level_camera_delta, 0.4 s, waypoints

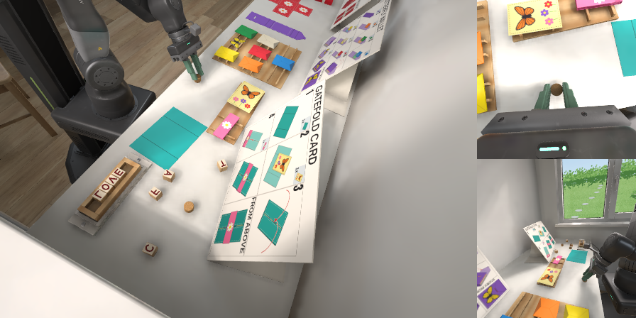R -58 592 696, 43 86 -28, -54 0 -84, 24. Base. Camera 622, 13 85 51, 99 -15 0

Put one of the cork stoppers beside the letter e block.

R498454494500504500488
